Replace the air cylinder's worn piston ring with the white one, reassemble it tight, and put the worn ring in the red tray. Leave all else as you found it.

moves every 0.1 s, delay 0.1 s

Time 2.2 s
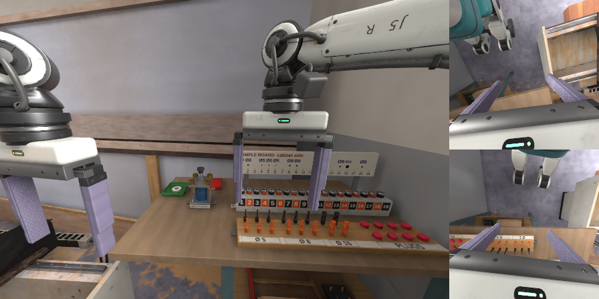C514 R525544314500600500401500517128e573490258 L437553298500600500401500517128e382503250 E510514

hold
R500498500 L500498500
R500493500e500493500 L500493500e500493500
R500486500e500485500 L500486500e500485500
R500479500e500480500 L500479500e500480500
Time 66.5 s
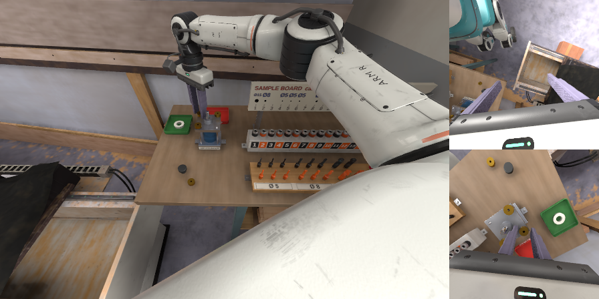C550 R476590369500600500441500580035e537520325 L406538249500600500411500454128e391488177 E474550

R500500500500553500500
R500500500501553501500e500493500
R500500500501553501500
R501500500500554500500
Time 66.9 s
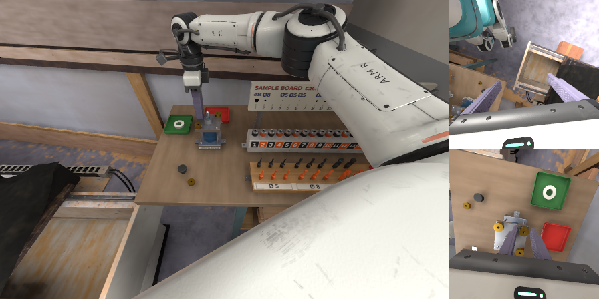C550 R476590369500600500517500599035e538518325 L406538249500600500411500454128e391488177 E474550

R500500500500554500500
R499500500500553500500
R500500500500553500500
R500500500500553500500
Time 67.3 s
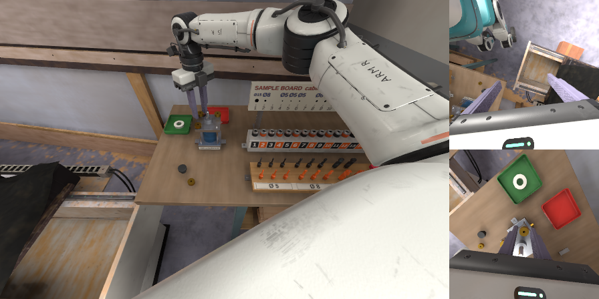C550 R476590369500600500583500556035e537517325 L406538249500600500411500454128e391488177 E474550

R500500500500553500500
R500500500500553500500
R500500500500553500500e500493497
R500500500500553500500
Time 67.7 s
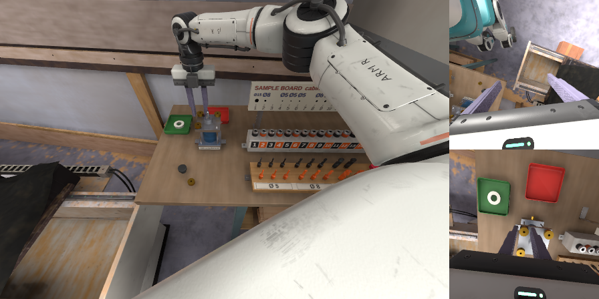C550 R476590369500600500598500479035e536516324 L406538249500600500411500454128e391488177 E474550

R500500500500553500500
R500501500500553500500
R500501500500553500500
R500500500500553500500
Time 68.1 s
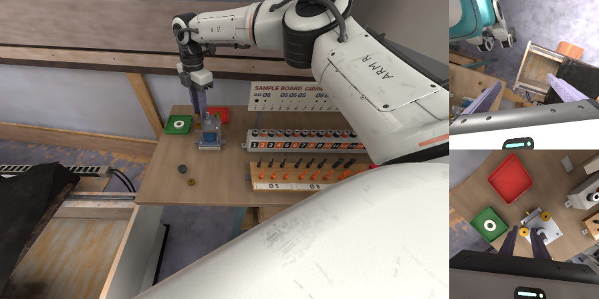C550 R476591369500600500553500415035e536514324 L406538249500600500411500454128e391488177 E474550

R500500499500554500500
R500500500500542500500
R500500500500520500500
R500500500
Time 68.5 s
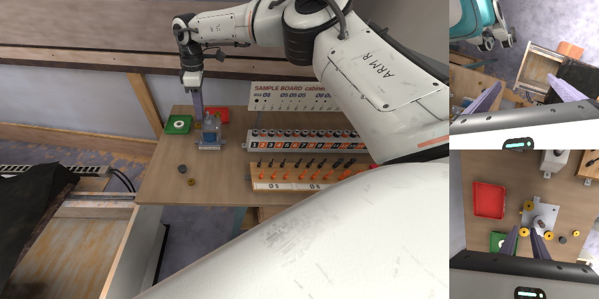C550 R476591369500600500497500400035e535513323 L406538249500600500411500454128e391488177 E474550

hold
hold
R500500500500499500465
hold
R500500500500500500500
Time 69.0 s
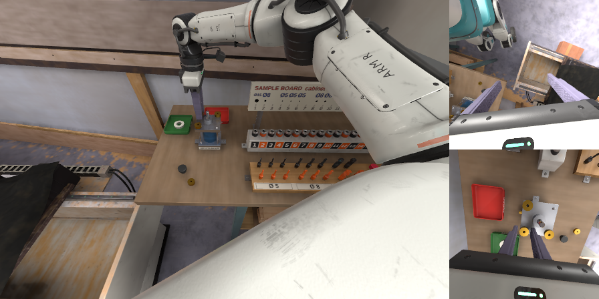C550 R476591369500600500498500400029e535513323 L406538249500600500411500454128e391488177 E474550

hold
hold
hold
R500500500500488500500
R500500500500467500500
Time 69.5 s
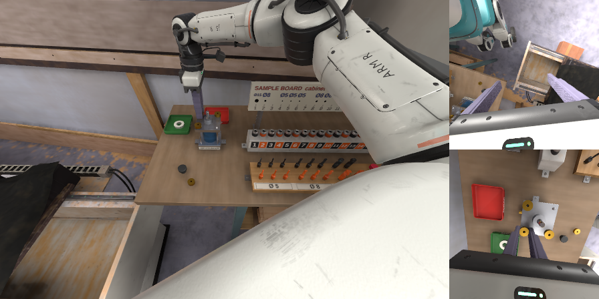C550 R476591369500600500505500400023e535513323 L406538249500600500411500454128e391488177 E474550

R500500500500452500500
R500500500500447500500
R500500500500447500500
R500499500500447500500
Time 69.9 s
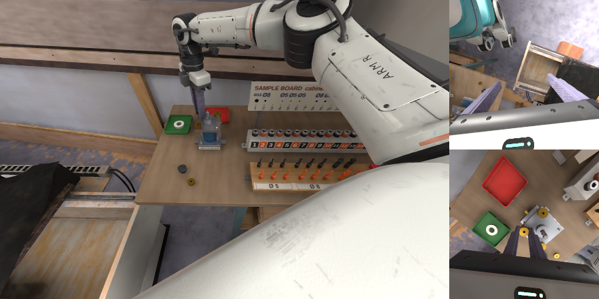C550 R476591369500600500572500431023e536515324 L406538249500600500411500454128e391488177 E474550

R500499500500447500500e500500500
R500499500500447500500
R500499500500447500500
R500499500500447500500
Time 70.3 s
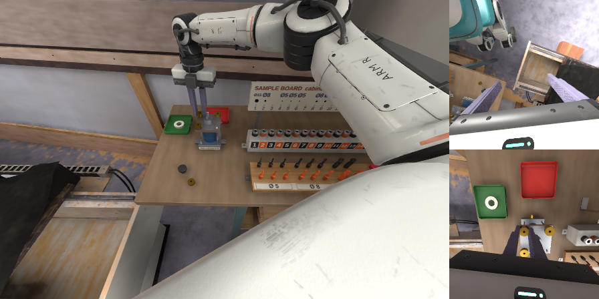C550 R476591369500600500600500504023e537516324 L406538249500600500411500454128e391488177 E474550

R500499500500446500500
R500499500500446500500
R500499500500447500500
R500499500500447500500
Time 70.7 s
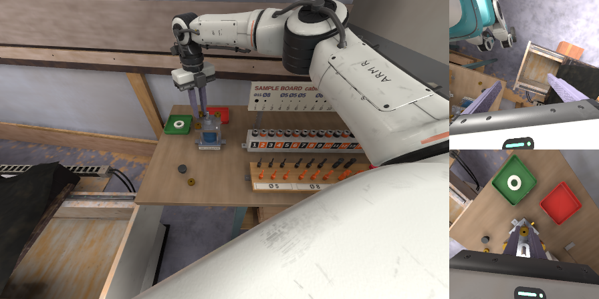C550 R476591369500600500566500575023e537518325 L406538249500600500411500454128e391488177 E474550

R500499500500447500500
R500498500500447500500
R500498500500447500500
R500498500500447500500
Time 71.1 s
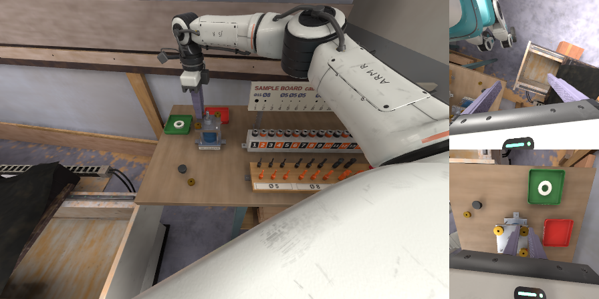C550 R476590369500600500492500600023e538520325 L406538249500600500411500454128e391488177 E474550

R500498500500446500500
R500498500500446500500e499500500
R500498500500447500500
R500498500500447500500
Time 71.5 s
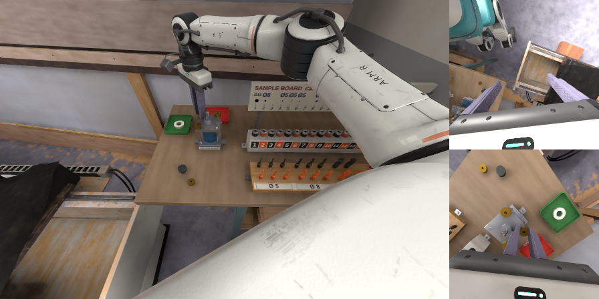C550 R476590369500600500422500563023e538521326 L406538249500600500411500454128e391488177 E474550

R500498500500447500500
R500498500500447500500
R500498500500447500500
R500498500500447500500
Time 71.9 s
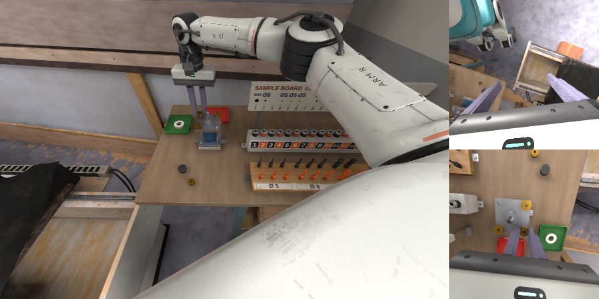C550 R476590369500600500401500488023e538522326 L406538249500600500411500454128e391488177 E474550

R500498500500458500500
R500498500500480500500
R500498500500495500500
hold
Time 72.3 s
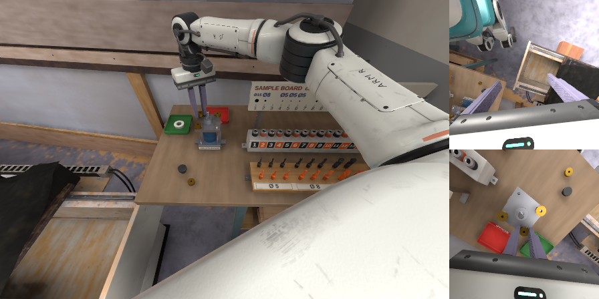C550 R476590369500600500412500452023e538523326 L406538249500600500411500454128e391488177 E474550

hold
R500498500500500500511
hold
hold
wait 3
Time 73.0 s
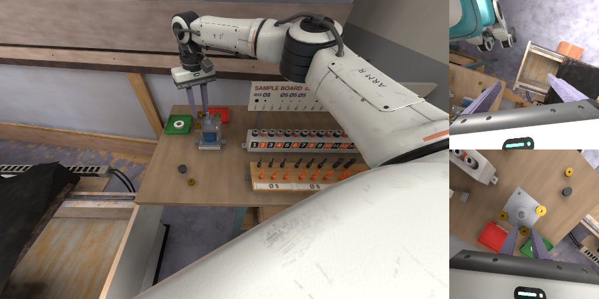C550 R476590369500600500412500452034e538522326 L406538249500600500411500454128e391488177 E474550

R500501499500512500500
R500501499500534500500e500495499
R500500500500548500500
R500500501500552500500
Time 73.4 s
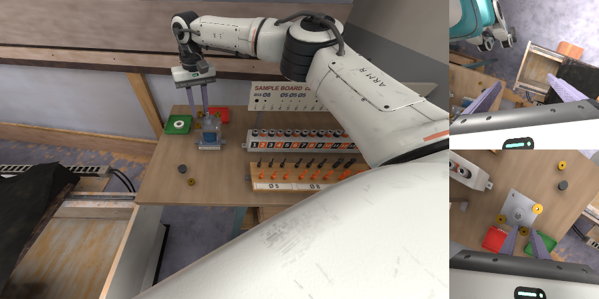C550 R476590369500600500401500483034e538521326 L406538249500600500411500454128e391488177 E474550

R501500500500553500500
R501500500500554500500
R500500500500554500500
R499500500500553501500
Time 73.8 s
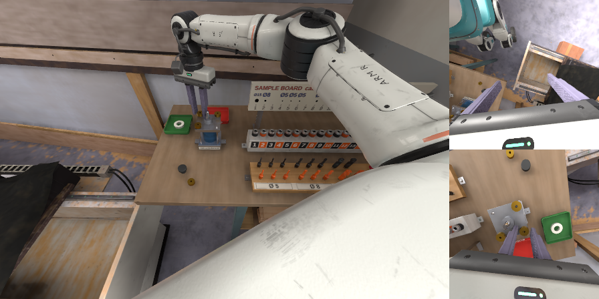C550 R476590369500600500420500560034e537520325 L406538249500600500411500454128e391488177 E474550

R500500500500553501500
R501500500500553500500
R500500500500553500500
R499500500500553500500e498494498
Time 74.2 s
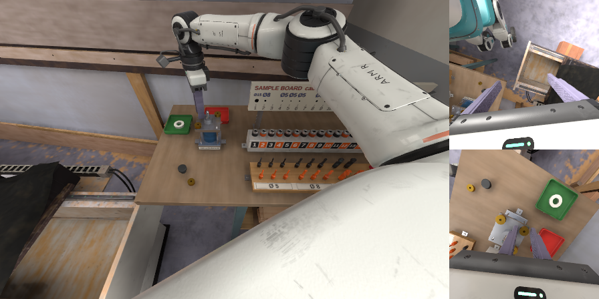C550 R476590369500600500487500599034e538520325 L406538249500600500411500454128e391488177 E474550

R500500500500553500500
R500500500500553500500
R500501500500553500500
R500501500500553500500
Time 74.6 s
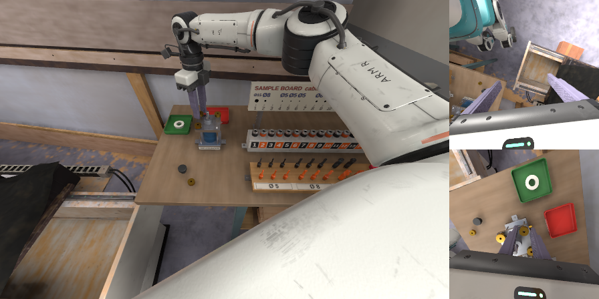C550 R476590369500600500562500578034e537518325 L406538249500600500411500454128e391488177 E474550

R500500500501553500500
R500500500501553500500
R500500500500553500500
R500500500500553500500
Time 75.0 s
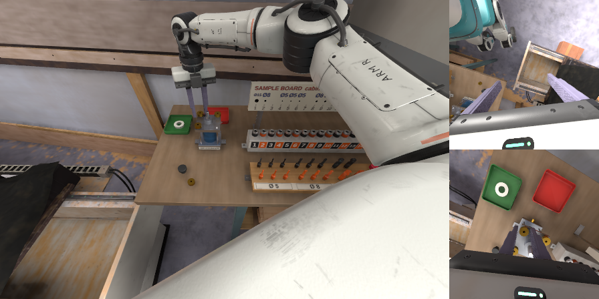C550 R476590369500600500600500509034e537517325 L406538249500600500411500454128e391488177 E474550

R500500500500554500500e498493497
R500500499500554500500
R500500500500553500500
R500501500500553500500
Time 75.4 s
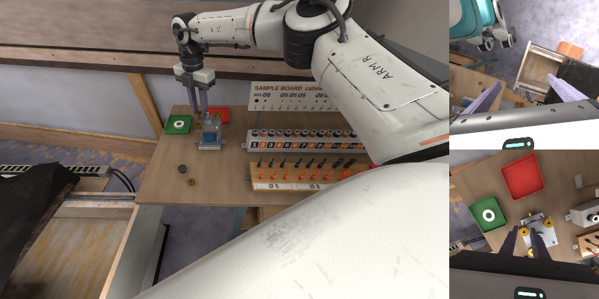C550 R476590369500600500575500434034e536514324 L406538249500600500411500454128e391488177 E474550

R500500500500553500500
R500500500500553500500
R500500500500541500500
R500500500500520500500
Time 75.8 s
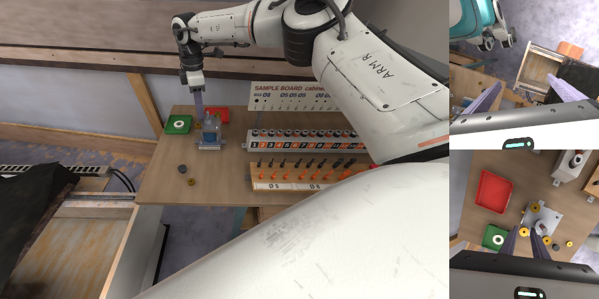C550 R476590369500600500507500400034e535513323 L406538249500600500411500454128e391488177 E474550

R500500500
hold
hold
R500500500500500500466
hold
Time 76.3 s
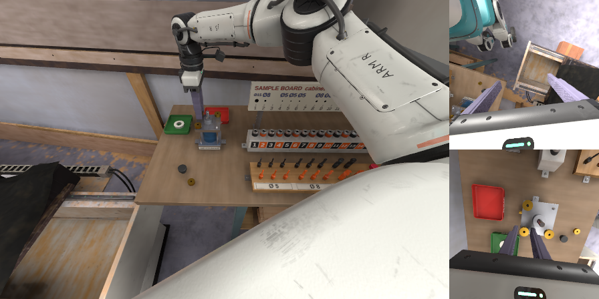C550 R476590369500600500497500400034e535513323 L406538249500600500411500454128e391488177 E474550

hold
hold
hold
hold
R500500500500488500500
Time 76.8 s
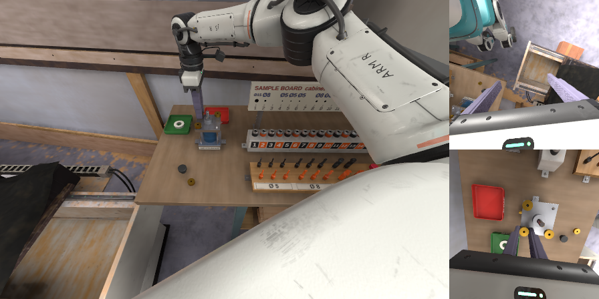C550 R476590369500600500497500400024e535513323 L406538249500600500411500454128e391488177 E474550

R500500500500466500500
R500500500500452500500
R500499500500448500500
R500499500500447500500
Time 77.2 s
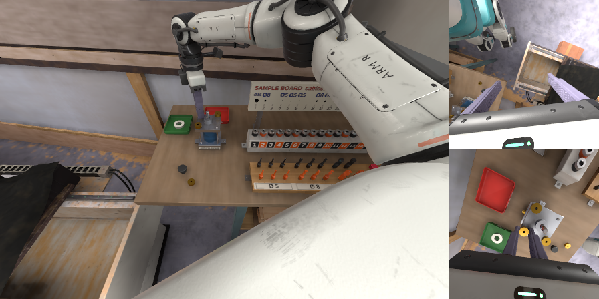C550 R476590369500600500548500412024e536515324 L406538249500600500411500454128e391488177 E474550

R500499500500446500500
R500499500500446500500
R500499500500447500500e500501501
R500499500500447500500
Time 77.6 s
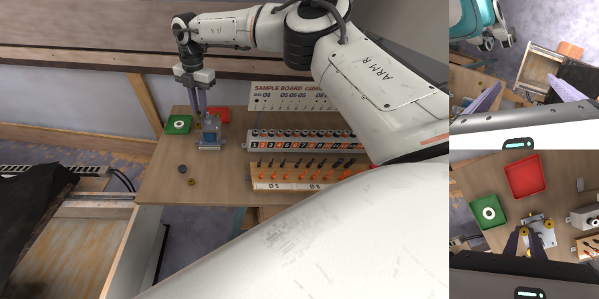C550 R476590368500600500597500475024e537516324 L406538249500600500411500454128e391488177 E474550

R500499500500447500500
R500499500500447500500
R500499500500447500500
R500499500500447500500
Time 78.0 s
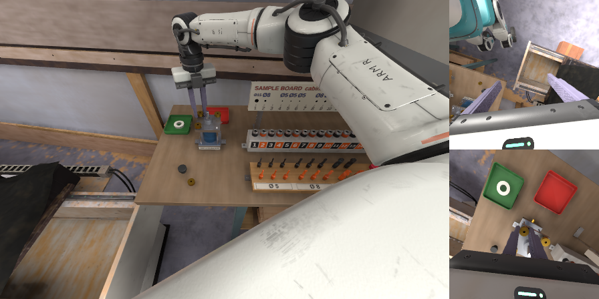C550 R476590369500600500586500552024e538518325 L406538249500600500411500454128e391488177 E474550

R500499500500446500500
R500498500500446500500
R500498500500447499500
R500498500500447499500
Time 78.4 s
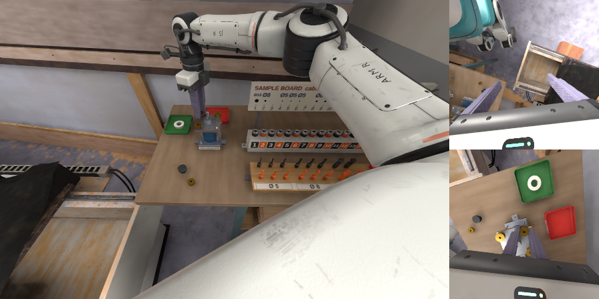C550 R476590368500600500522500598024e538520325 L406538249500600500411500454128e391488177 E474550

R500498500500447500500e499499500
R500498500500447500500
R500498500500447500500
R500498500500447500500
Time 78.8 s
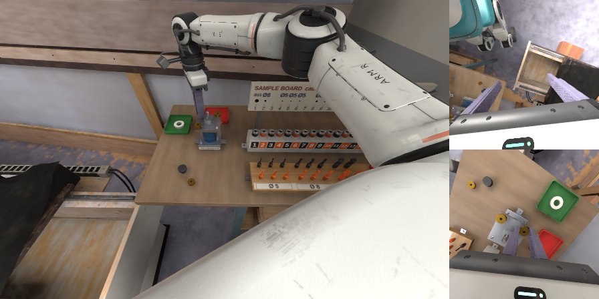C550 R476590369500600500445500583024e538520325 L406538249500600500411500454128e391488177 E474550

R500498500500446500500
R500498500500446500500
R500498500500447500500
R500497500500447500500
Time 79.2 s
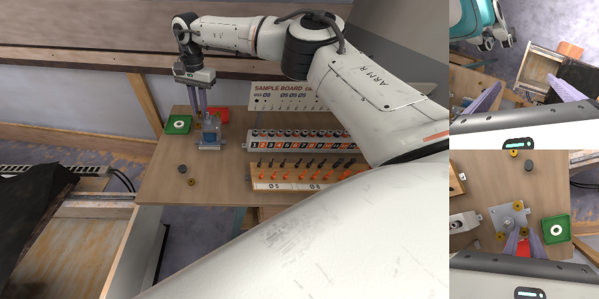C550 R476590369500600500402500518024e538522326 L406538249500600500411500454128e391488177 E474550

R500497500500447500500
R500497500500459500500
R500497500500480500500
hold
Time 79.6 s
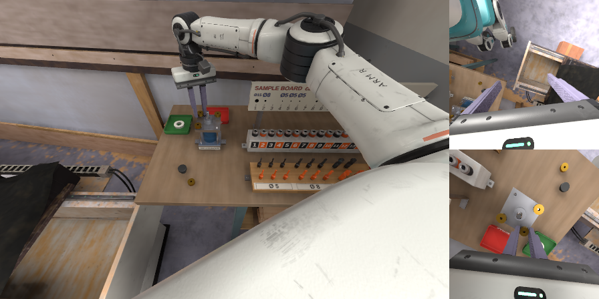C550 R476590369500600500412500453024e539523326 L406538249500600500411500454128e391488177 E474550

hold
R500497500500500500510
hold
hold
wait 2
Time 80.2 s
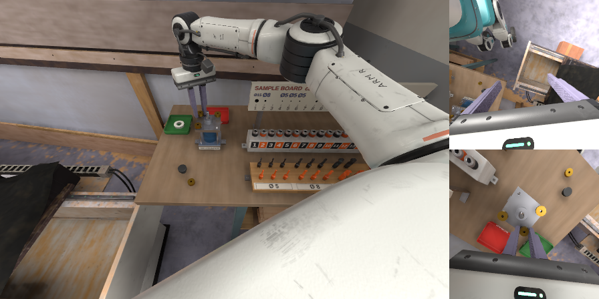C550 R476590369500600500412500452030e538522326 L406538249500600500411500454128e391488177 E474550

hold
R500502499500504499500
R500502499500523499500
R500501499500542500500e500496499
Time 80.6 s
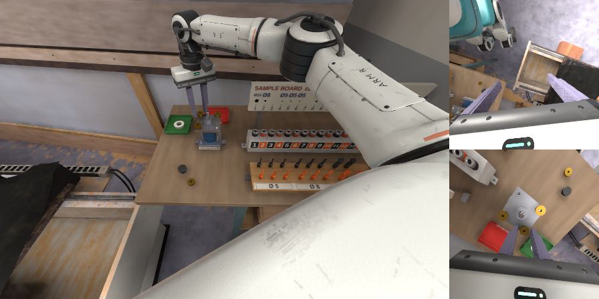C550 R476590369500600500409500458034e538522326 L406538249500600500411500454128e391488177 E474550

R500500500500551501500
R501500501500553500500
R501500500500553500500
R500500500500553500500
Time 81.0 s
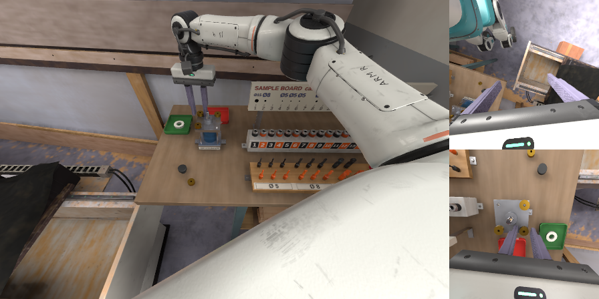C550 R476590369500600500405500532034e538521326 L406538249500600500411500454128e391488177 E474550

R500500500500554500500
R500501500500554501500
R500501500500553501500
R500500500500553500500e499494498
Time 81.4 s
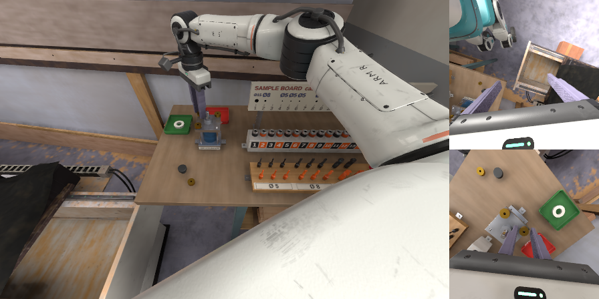C550 R476590369500600500458500591034e538520326 L406538249500600500411500454128e391488177 E474550

R500500500500553500500
R500499500500553500500
R500500500500553500500
R500501500500553500500
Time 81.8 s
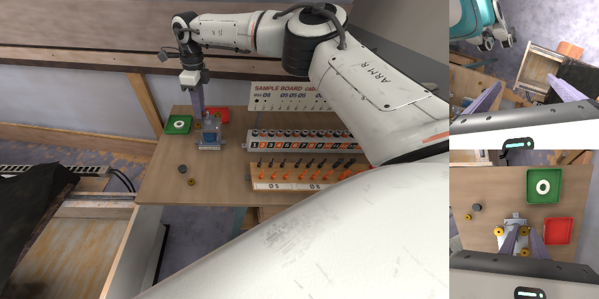C550 R476590369500600500536500593034e537518325 L406538249500600500411500454128e391488177 E474550

R500501500500553500500
R500500500500553500500
R500500500501553500500
R499500500501553500500
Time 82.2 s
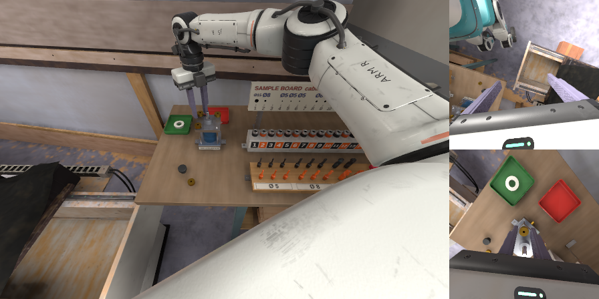C550 R476590369500600500592500538034e537517325 L406538249500600500411500454128e391488177 E474550

R500500500500553500500e498493497
R500500500500553500500
R500500500500553500500
R500500500500554500500
